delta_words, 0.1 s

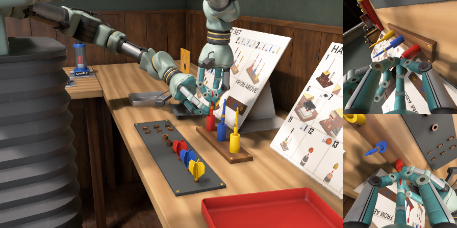R 111 270 933, -6 99 8, -62 -10 78, 1, tips 0 -8 146, 9 1 146, -7 6 147. L 99 310 950, 57 37 -73, -23 93 30, 1, tips 0 9 146, 8 -2 147, -8 -3 146. Base. Camera 1164, 0 32 95, 100 1 0

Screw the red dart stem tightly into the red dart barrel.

R right 1 tipnear 2 cw 41 tipleft 3 close 1t501509495i484503493m509486492 L right 2 down 1 near 3 tipaway 0 close 1t500496498i493502497m505501498 B500500500
